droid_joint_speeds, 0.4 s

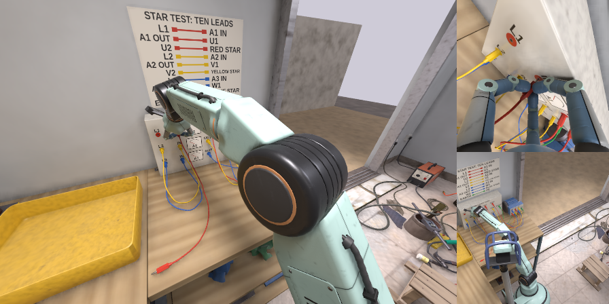R joints -16 18 56 -20 50 84, 713 126 1057, 71 -2 -71, 32 -88 34, 8, tips 0 -13 133, 7 4 132, -12 7 133. Torso joints 40. Base. Head -24 30. Camera 100 173 1307, 79 -35 -51, -41 -91 0

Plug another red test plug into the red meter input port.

[0.00, 0.00, 0.00, 0.00, 0.00, 0.00, 1.00, 0.000, 0.003, -0.002, -0.003, 0.000, -0.001, 0.000, 0.000, 0.000, 0.000, -0.001, 0.000, 0.001, 0.00, 0.00]
